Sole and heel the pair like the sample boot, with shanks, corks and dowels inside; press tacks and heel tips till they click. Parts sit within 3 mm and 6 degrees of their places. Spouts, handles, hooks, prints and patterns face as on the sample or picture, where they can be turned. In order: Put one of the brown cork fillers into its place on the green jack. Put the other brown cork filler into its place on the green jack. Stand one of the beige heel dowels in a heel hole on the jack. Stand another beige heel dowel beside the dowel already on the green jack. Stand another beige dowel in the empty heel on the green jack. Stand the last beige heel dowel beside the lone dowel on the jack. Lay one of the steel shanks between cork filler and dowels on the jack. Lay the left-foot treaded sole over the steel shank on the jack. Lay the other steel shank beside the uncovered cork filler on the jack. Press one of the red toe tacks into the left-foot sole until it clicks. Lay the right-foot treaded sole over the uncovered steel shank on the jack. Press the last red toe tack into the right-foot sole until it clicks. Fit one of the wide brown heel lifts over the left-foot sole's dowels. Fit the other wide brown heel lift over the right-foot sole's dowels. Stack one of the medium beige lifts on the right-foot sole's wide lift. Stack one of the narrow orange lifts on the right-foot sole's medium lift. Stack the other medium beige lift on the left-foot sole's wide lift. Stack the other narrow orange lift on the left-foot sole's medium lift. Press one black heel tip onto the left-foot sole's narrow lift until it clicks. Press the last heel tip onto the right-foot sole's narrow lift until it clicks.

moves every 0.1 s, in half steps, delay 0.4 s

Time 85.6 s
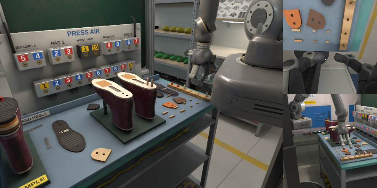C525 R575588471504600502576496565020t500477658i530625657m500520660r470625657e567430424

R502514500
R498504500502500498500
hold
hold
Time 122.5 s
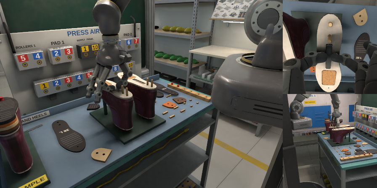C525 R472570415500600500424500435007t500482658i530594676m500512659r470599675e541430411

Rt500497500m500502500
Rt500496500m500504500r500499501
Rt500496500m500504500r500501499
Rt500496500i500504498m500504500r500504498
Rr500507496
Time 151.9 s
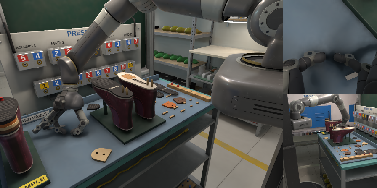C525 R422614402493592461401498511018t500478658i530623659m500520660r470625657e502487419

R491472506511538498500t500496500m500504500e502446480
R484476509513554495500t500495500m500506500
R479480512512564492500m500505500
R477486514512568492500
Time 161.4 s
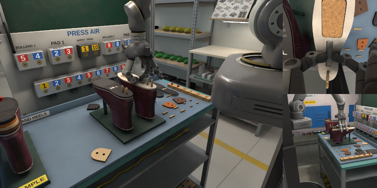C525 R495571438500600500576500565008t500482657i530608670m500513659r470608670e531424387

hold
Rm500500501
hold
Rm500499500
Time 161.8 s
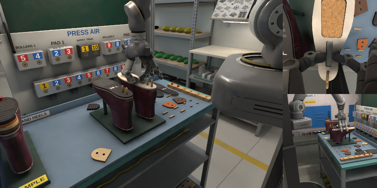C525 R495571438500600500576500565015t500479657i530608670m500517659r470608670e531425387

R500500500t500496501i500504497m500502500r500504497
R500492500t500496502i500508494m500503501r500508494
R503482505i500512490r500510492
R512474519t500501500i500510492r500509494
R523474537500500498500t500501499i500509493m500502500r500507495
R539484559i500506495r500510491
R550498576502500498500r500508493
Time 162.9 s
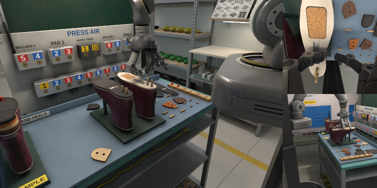C525 R502565448501600500576499565022t500476658i530623658m500521660r470620661e535423389

R551536588r500501500
R551536588502500498500
R551536588
R550538586
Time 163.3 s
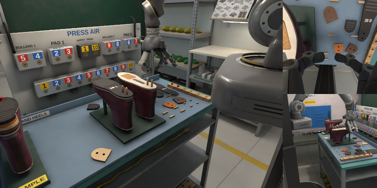C525 R514570468502600501576498565022t500476658i530624657m500521660r470624657e534428401

R550540584504500499500
R548540585
R548540585
R550544586502502498500
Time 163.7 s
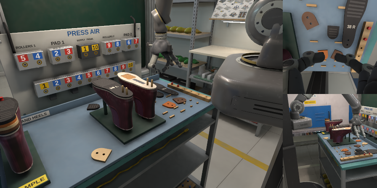C525 R526578488503600501576497565022t500476658i530624657m500521660r470625657e535437417

R548548583
R543552576504500499500
R534554562
R525552546
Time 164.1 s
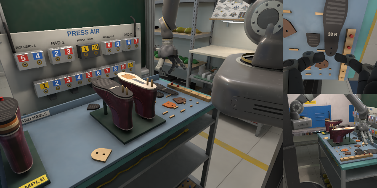C525 R537587507504600502576496565022t500476658i530624657m500521660r470625657e538449431

R513540525
R504526509
R498512502
hold
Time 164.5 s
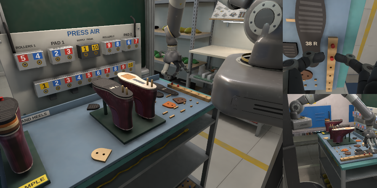C525 R546599523505600503576495565022t500476658i530624657m500522660r470625657e542465444

hold
hold
R500510498
R500522498
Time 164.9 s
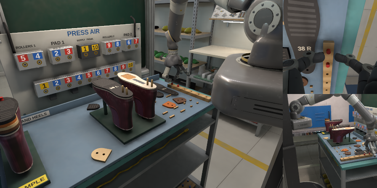C525 R547605525504600504576494565023t500476658i530624657m500522660r470625657e544471448

R500524498
R500516500
R500510500
R500508500
hold
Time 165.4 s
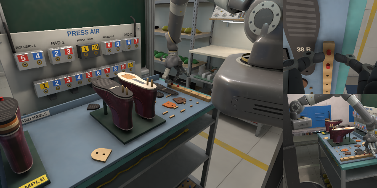C525 R547607525504600504576494565023t500476658i530624657m500522660r470625657e544473448

hold
Rt500504500m500496500
Rt500505500m500495500
Rm500495500
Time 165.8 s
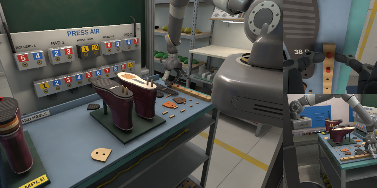C525 R547610525504600504576494565023t500476658i530624657m500522660r470625657e543475449

Rt500504500m500495500
Rt500503500m500495500
Rt500503500m500495500
Rt500501499m500497498
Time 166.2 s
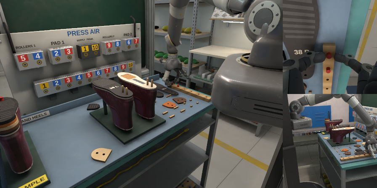C525 R547610525504600504576494565017t500478658i530624657m500519660r470625657e543475449

Rt500506496i500495504m500489493r500497503
Rt500511493i500493506m500482488r500493506
Rt500512492i500492506m500480487r500491508
Rt500513493i500492506m500480488r500492506
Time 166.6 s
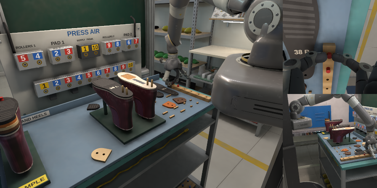C525 R547610525504600504576494565010t500481658i530624657m500514661r470625657e543475449

Ri500492506r500492506
Ri500492505r500493505
Ri500492505
Ri500492505
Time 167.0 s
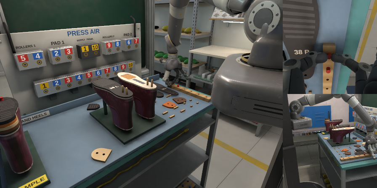C525 R547610525504600504576494565006t500483657i530618662m500512659r470619662e543475449

Ri500492505r500501499
R500498500i500492505
R500494500i500493504
R500490498
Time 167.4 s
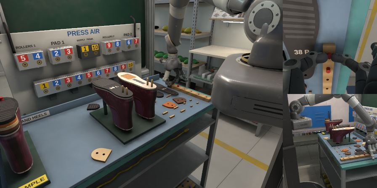C525 R547610525504600504576494565006t500483657i530608669m500512659r470607671e543475449

R500486498
R500480500
R498470500
R489456492500492500500
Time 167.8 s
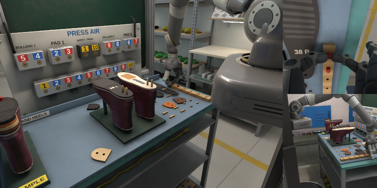C525 R547609525504600504576494565006t500483657i530599675m500512659r470603673e543474449

R478446479500480500500
R460440465500462498500
R444438454500448498500
R432442445498440500500e501432457
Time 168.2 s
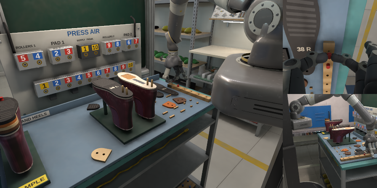C525 R547605525504600504576494565006t500483657i530597676m500512659r470603674e543471447

R429448438498436500500e505438458
R429454438498434500500
R423456435498432500500
R423458437498430500500
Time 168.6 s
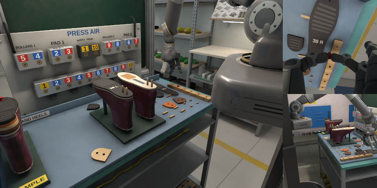C525 R538592518503600506555493583006t500483657i530597676m500512659r470603674e542458440

R425460438498430500500
R423462435498430500500
R422462435498430500500
R423462435500432500500
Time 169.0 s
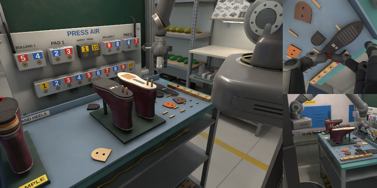C525 R522581504500600507507493600006t500483657i530597676m500512659r470603674e543444430

R423464437500430500500
R423464435498430500500
R421464437498430500500
R421468437498430500500
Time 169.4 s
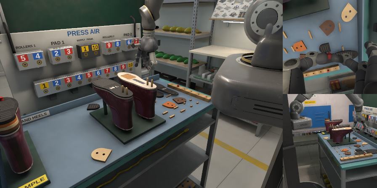C525 R504572489497600506453494588006t500483657i530597676m500512659r470603674e543437422

R422470435498430500500
R422472433500428500500
R420476432500428500500
R418482434498428500500
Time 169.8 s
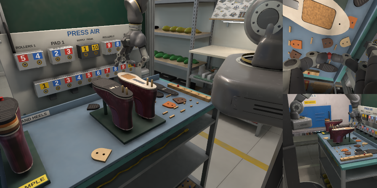C525 R487564475495600504414494550006t500483657i530597676m500512659r470603674e543432416

R420488434498428500500
R427498440500432502500
R436508444500442502500
R451520459500456500500
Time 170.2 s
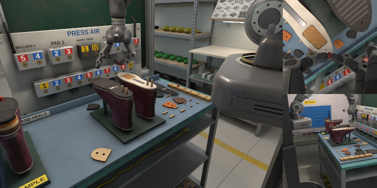C525 R469558460494600501400494496006t500483657i530597676m500512659r470603674e540432413

R467530473500470500500
R482530486500486502500
R495524495500496502500
R500512500
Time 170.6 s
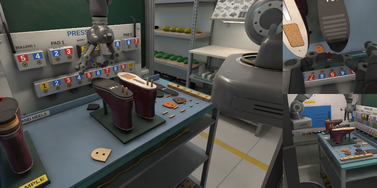C525 R453557446495600497415494447006t500483657i530597676m500512659r470603674e533436414

R500504500500500500500
hold
hold
hold
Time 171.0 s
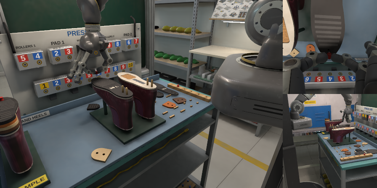C525 R448563442495600496424494435006t500483657i530597676m500512659r470603674e529440415

R502504500500500498500
R502508500
R500508500
R500508500
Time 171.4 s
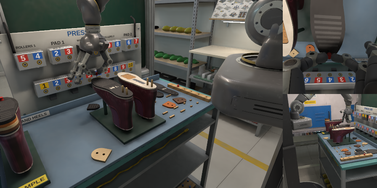C525 R448564442495600496424494435006t500483657i530597676m500512659r470603674e529441415

R500510500
R500510500
R500508500
R500508500
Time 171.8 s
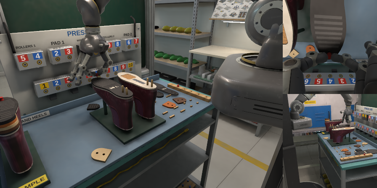C525 R448565442496600497424495435006t500483657i530597676m500512659r470603674e528441416

R500510500
R500510500
R500510500
R500508500
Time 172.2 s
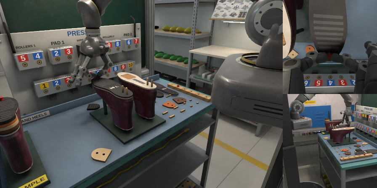C525 R448567442496600497424495435006t500483657i530597676m500512659r470603674e527442416

hold
R500500500
hold
hold
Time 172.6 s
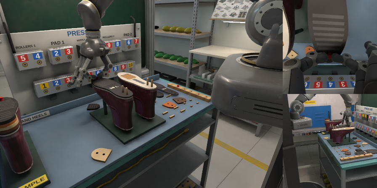C525 R448569442496600497424495435006t500483657i530597676m500513659r470603674e527443417

hold
hold
hold
R500506500
R500508500t500517490m500473482
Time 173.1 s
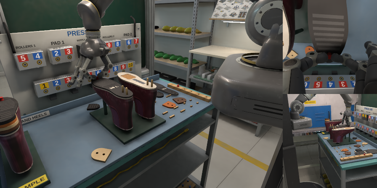C525 R448569442496600497424495435006t500483657i530597676m500513659r470603674e527443416

R500512500t500518489m500471481
R500516500m500470480
R500518500
R500520500
R500520500
hold
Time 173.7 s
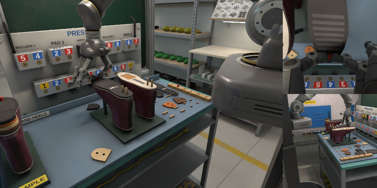C525 R448569442496600497424495435006t500483656i530597676m500513659r470603674e527443417

hold
R500510500t500510495m500483491r500503498
R500502500t500500501m500499500r500501500
R500502500t500498500m500501500
R500500500t500497500m500502500
R500488500t500496500m500503500r500501500
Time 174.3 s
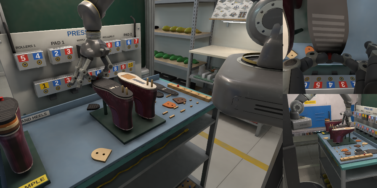C525 R448569442496600497424495435006t500483656i530597676m500513658r470603674e526443417

R502474502500502500500t500494500i500508496m500506500r500506496
R512462511500510500500t500495501i500516491m500507501r500512492
R526462522500522498500t500497501i500520487m500505501r500516488
R543470539500538498500t500490502i500516488m500510501r500514490
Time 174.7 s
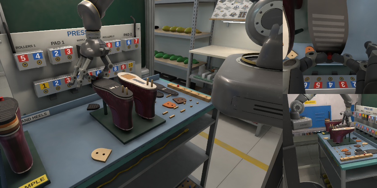C525 R448569442496600497424495435010t500481657i530597676m500515659r470603674e527443416

R558482555500552498500t500485504i500512490m500517506r500507495
R572494568500564500500t500482512i500508493m500519516r500505496
R579504573500570500500t500473517m500525516r500505495
R583512574500572498500t500474514m500524511r500505496
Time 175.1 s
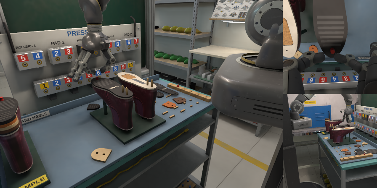C525 R451562444496600497419496442022t500476657i530611668m500521660r470612668e530439415

R581518572500572498500i500501499r500505496
R581528572500570498500t500491502
R582534570500566498500m500503500
R580540568500566500500t500499499
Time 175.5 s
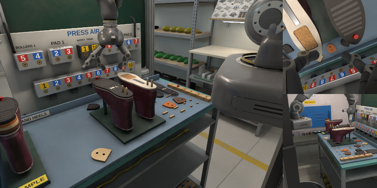C525 R466560459496600499401496486064t500457668i530623658m500544674r470620661e537435415

R578542565500566500500i500501500r500501499
R579546563500564498500t500499500
R579546563500562498500
R577548563500562500500
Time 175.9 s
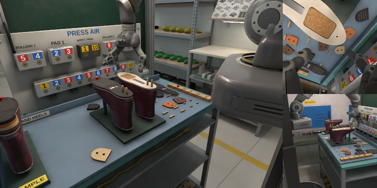C525 R484566475497600501408497540099t500438676i530624657m500560678r470624658e540435418

R579548563500562500500
R577552563500562500500
R575554560500560500500
R572558558500558500500
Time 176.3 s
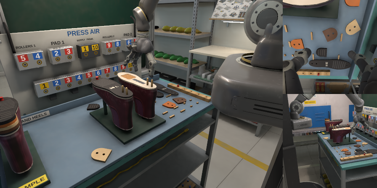C525 R502576489499600501440498580100t500437676i530625657m500560678r470625657e541441425

R568562555500554498500
R554564544500542498500
R537560530502530500500
R519544516502516500500
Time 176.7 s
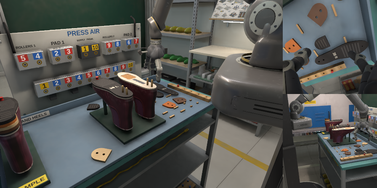C525 R519588503499600501484499599100t500437676i530625657m500560678r470625657e543450435

R509528506502506500500
R502514500
R500504498
hold
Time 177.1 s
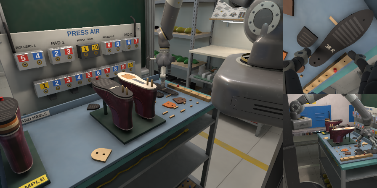C525 R532602513500600500519500598100t500437676i530625657m500560678r470625657e544463444

hold
R499508504
R501516506
R501520504
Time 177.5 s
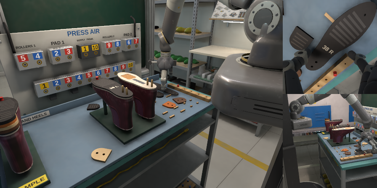C525 R533606514500600501521499598100t500437676i530625657m500560678r470625657e544466445

R500516500
R500514498
R498516498
R495516495
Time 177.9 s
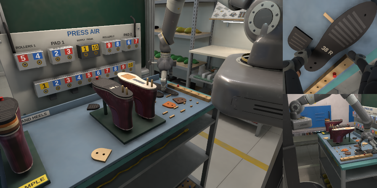C525 R533607515500600501521499598100t500437676i530625657m500560678r470625657e544468446

R488516489
R483516484
R478516479
R476516479
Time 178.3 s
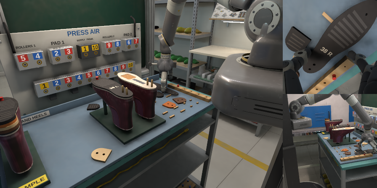C525 R533609515499600500521501598100t500437676i530625657m500560678r470625657e545470447

R474516478t500497501
R470516476t500495501
R472516476t500493501
R478516479m500498500
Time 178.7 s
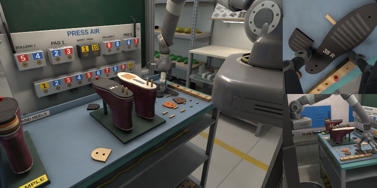C525 R531609513499600499521502598098t500439675i530625657m500561678r470625657e544469447

R481516482t500493500m500497500
Rt500492500m500496500
R490518490t500492500
Rt500492500m500495501
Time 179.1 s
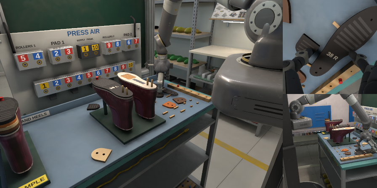C525 R527609510500600499521501598099t500441676i530625657m500563678r470625657e541468445

Rt500492500m500495501
R494516491m500494501
R494506491
R494496491502502498500t500488499m500499500
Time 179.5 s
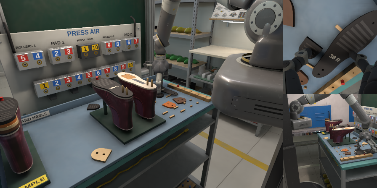C525 R525609509500600500521500598101t500439676i530625657m500563678r470625657e540467444

R496488497502508498500t500490499m500499501
R501484506502514500500t500499500m500502501
R503488515500524502500t500504500m500503500
R502494521498534502500
R501500523498536500500m500502499
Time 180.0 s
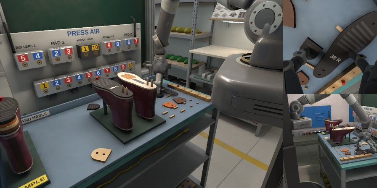C525 R524608508500600500522500598106t500432676i530625657m500561678r470625657e539466443

R502506521498534500500
R503508517500528500500
R501510513500518500500
R501514506500508500500
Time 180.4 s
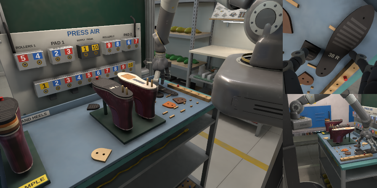C525 R525606511500600500540500592109t500431676i530625657m500564678r470625657e538466442

R502518502
R502516500
R500510500m500499500
R500504498502498500500t500501500
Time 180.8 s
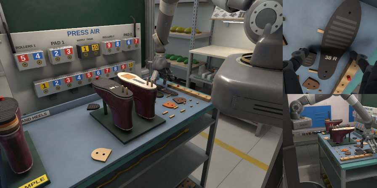C525 R525607515500600499558501581109t500432676i530625657m500565678r470625657e536471444

R499502494500494500500m500499500
R500502490500488502500t500506501i500498502m500490501r500498502
R500502488500484502500t500514501i500494505m500478500r500494505
R499502487500482500500t500525500i500493506m500461497r500493506
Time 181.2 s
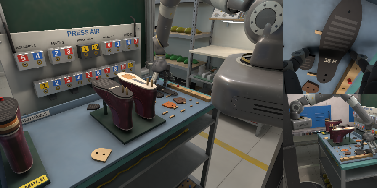C525 R525611515500600499559501581109t500432676i530625657m500565678r470625657e536473445

R499504485498480500500t500528498i500493506m500458493r500493506
R497502485498482500500t500495499i500505496m500511500r500505496
R497504487498484500500t500491499m500519501
R494504489498488502500t500489499m500521501
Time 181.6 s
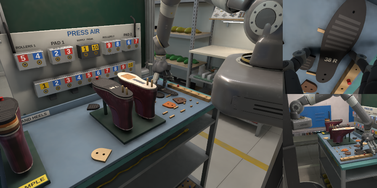C525 R526610514499600500553501585099t500437676i530623659m500559678r470623659e537472444

R498504491498490500500t500496500m500511500
R499504494500490500500t500499500
R499504494498492500500t500504500m500504500
R500502492498492500500t500504500i500501499m500493500r500501499
